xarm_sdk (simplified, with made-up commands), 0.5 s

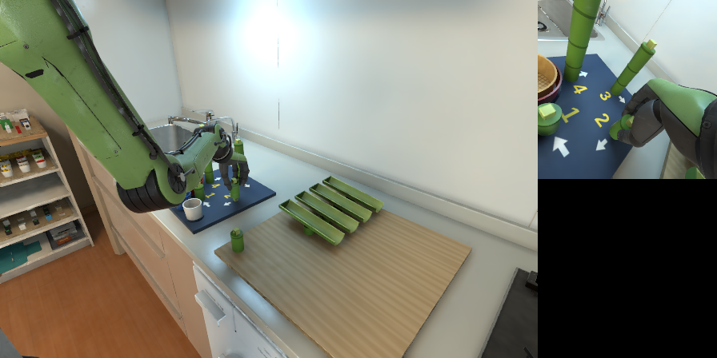R 525 -292 78, 1 0 -100, 93 -36 1, 23, tips 15 27 124, 21 64 125, 4 66 125, -12 60 122. Base. Camera -266 -493 532, 87 9 -48, 9 -100 -3
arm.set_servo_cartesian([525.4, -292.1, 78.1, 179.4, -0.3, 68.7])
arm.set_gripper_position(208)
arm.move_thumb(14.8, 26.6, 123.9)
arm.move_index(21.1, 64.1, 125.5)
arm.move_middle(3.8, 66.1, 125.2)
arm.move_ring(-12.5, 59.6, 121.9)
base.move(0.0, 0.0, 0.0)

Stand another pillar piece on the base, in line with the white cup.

arm.set_servo_cartesian([525.6, -292.3, 66.6, 179.4, -0.4, 68.7])
arm.set_gripper_position(75)
arm.move_thumb(17.1, 52.7, 114.9)
arm.move_index(20.2, 47.1, 119.6)
arm.move_middle(4.4, 56.4, 121.6)
arm.move_ring(-12.5, 60.4, 121.9)
